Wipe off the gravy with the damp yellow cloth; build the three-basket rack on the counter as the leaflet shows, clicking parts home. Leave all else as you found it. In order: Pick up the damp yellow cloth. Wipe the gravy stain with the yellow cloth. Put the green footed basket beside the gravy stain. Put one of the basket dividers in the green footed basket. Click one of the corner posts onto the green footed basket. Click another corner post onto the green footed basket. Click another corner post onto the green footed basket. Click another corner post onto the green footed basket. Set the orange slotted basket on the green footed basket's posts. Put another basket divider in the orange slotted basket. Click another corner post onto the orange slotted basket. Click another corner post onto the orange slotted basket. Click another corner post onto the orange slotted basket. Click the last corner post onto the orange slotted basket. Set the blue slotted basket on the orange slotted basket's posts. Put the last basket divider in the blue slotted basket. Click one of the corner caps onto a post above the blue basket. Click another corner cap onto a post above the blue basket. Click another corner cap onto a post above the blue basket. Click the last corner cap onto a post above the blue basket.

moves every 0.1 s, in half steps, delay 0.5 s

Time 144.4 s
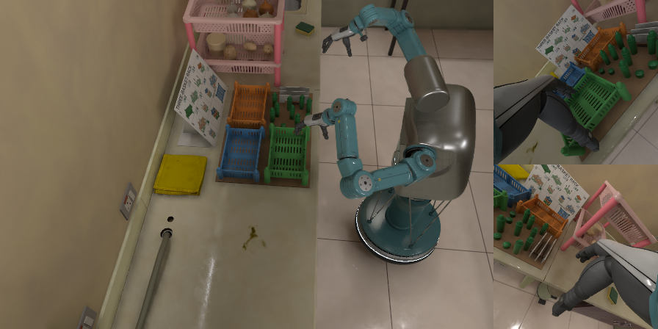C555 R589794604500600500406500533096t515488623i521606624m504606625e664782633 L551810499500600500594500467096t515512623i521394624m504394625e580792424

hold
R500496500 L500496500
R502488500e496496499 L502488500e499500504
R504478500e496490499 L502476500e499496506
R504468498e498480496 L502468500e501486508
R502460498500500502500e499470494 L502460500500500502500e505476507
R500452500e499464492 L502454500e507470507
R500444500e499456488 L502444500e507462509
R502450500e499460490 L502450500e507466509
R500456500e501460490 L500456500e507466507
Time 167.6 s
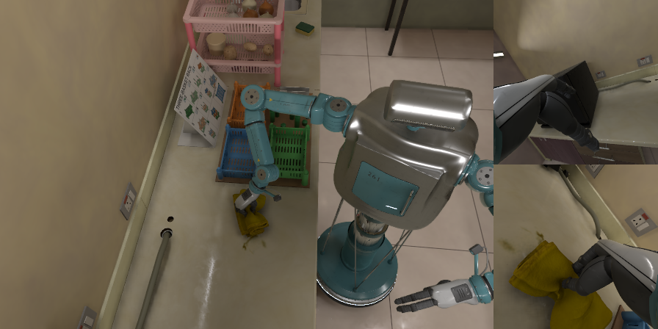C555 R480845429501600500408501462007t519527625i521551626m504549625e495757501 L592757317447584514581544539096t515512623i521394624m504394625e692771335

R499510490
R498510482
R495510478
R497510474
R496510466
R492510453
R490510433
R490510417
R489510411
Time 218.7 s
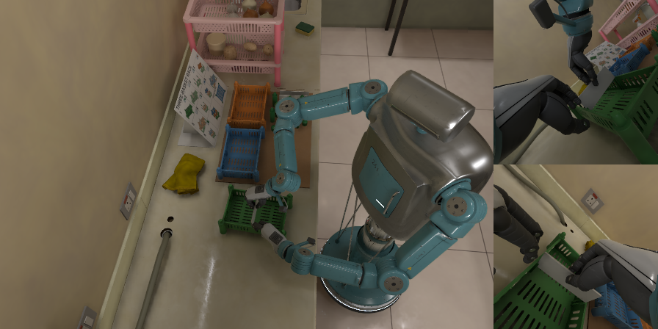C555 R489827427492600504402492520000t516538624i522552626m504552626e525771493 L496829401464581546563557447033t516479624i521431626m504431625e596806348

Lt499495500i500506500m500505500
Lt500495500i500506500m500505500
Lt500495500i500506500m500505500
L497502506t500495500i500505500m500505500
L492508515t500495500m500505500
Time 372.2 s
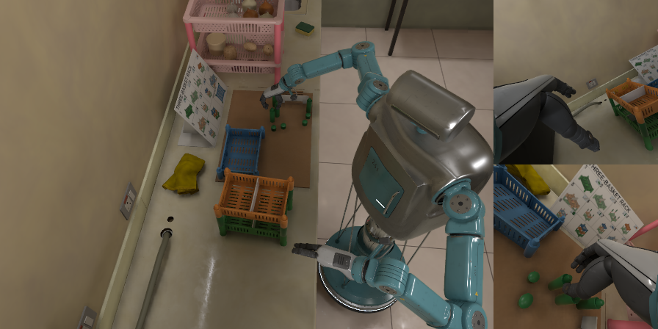C555 R512831558500600500402500521035t515522624i521572625m504572625e606768564 L533757349466584541589543485096t516513623i521396625m504393625e624773306

Rt500503500i500496500m500496500
Rt500503500i500496500m500496500
Rt500504500i500496500m500496500
Rt500499500i500501500m500496500
Rt500504499i500498499m500500499
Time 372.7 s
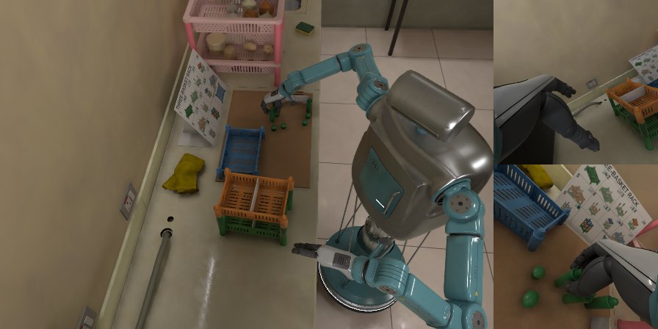C555 R512839558500600500402500521025t515527624i521567625m504567625e605770564 L533757349466584541589543485096t516513623i521396625m504393625e624773306

Rt501512497i500493498m500498499
Rt502518495i500489497m500497498
Rt501516495i500490497m500495498
Ri499489497m501494498
hold
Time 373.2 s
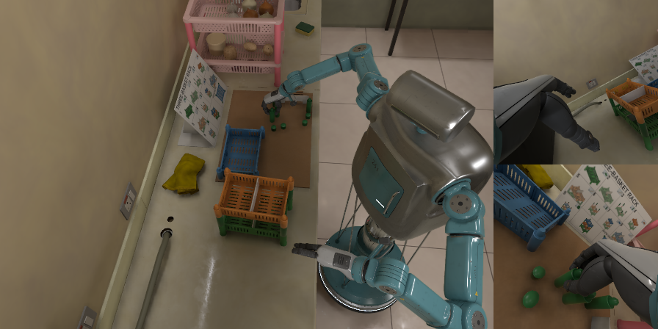C555 R512839558500600500402500521021t515528625i521564625m504562625e605770564 L533757349466584541589543485096t516513623i521396625m504393625e624773306

hold
hold
hold
hold
R500496500
R500480500
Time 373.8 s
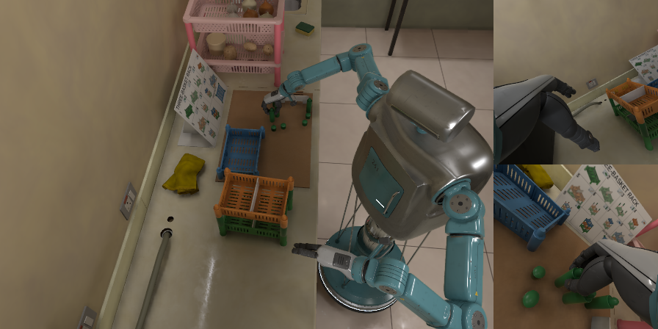C555 R512839558500600500402500521017t515530624i521563625m504563625e605770564 L533757349466584541589543485096t516513623i521396625m504393625e624773306

R498458496
R492434481500498500500
R485418464500496500500e494490503
R479416444500494500500e478492503
R473422429500492500500e464488504
R468432419500492500500e448484504
R465440416500492500500
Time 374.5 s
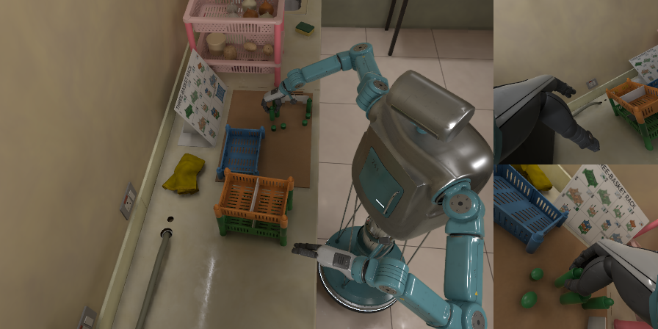C555 R512834558500600500402500521017t515530624i521563625m504563625e606769564 L533757349466584541589543485096t516513623i521396625m504393625e624773306

R465444412500490500500t502516495i500489496m500494498
R464448408500490500500t502518495i500487496
R464452408498490500500
R464456406498490500500t502518494i499488496
R462456406500490500500
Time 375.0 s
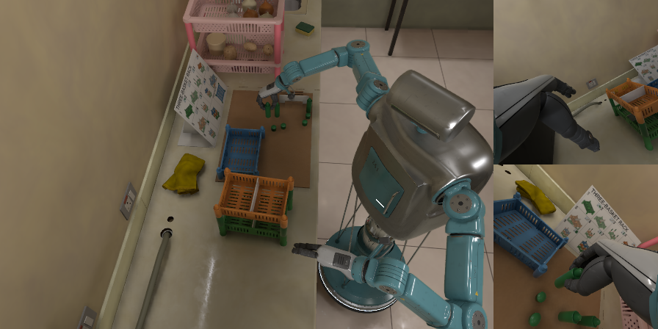C555 R506814542500600500401500515017t515530624i521563625m504563625e599765565 L533757349466584541589543485096t516513623i521396625m504393625e624773306

R462458406500490500500
R462460404500490500500
R464462404498490500500
R464464404498490500500
R462464404500490500500e424452439
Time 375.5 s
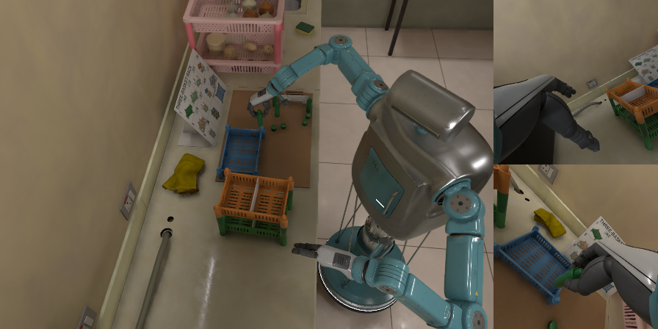C555 R497800518500600500400500507017t515530624i522563625m504563625e578757563 L533757349466584541589543485096t516513623i521396625m504393625e624773306

R462466402500490500500e429450434
R462464402500490502500
R462468402500490502500
R462468402498490500500
R462470402498488500500
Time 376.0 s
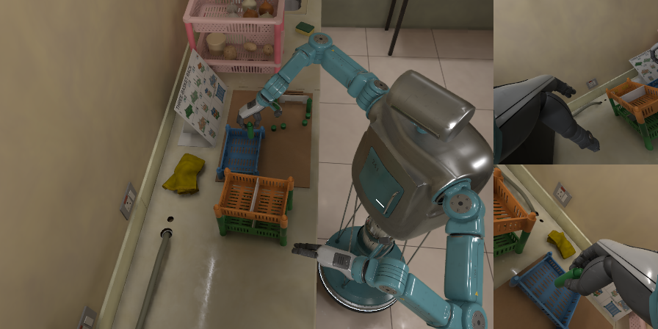C555 R487790493500600500400500498017t515531624i521563625m504563625e556746552 L533757349466584541589543485096t516513623i521396625m504393625e624773306

R462470402500488502500
R462472402500490502500e463474410
R462472402500490500500
R461472400500490502500
R461476400498490502500
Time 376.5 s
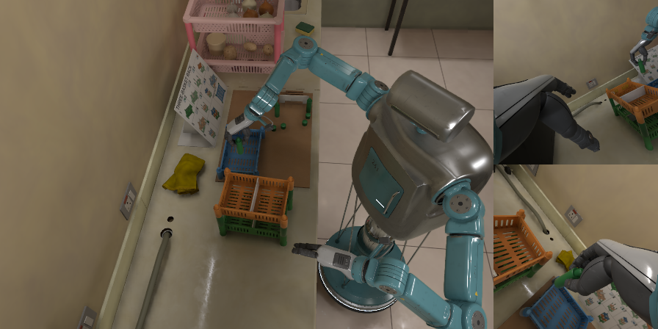C555 R477781467500600500401500489017t515531624i521563625m504563625e539735533 L533757349466584541589543485096t516513623i521396625m504393625e623773306

R461480400498490502500
R462486402500490500500
R464506408500490500500
R468526421498492502500
R478538452
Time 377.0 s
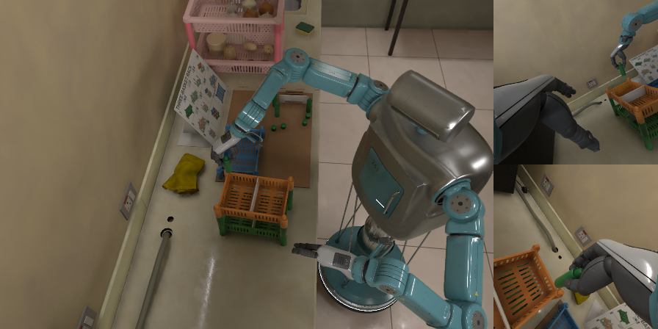C555 R467773440500600500402500479017t515531624i521563625m504563625e529729508 L533757349466584541589543485096t516513623i521396625m504393625e624773306

R490538483500498502500
R496524500e500504500
R498510502t503518494m500493497
R500500500
hold
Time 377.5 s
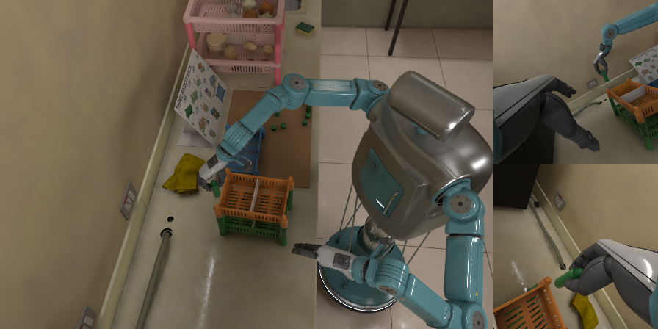C555 R457773415501600500405501470017t515531624i521563625m504563625e527733479 L533757348466584541589543485096t516513623i521396625m504393625e624773306

hold
hold
hold
hold
hold
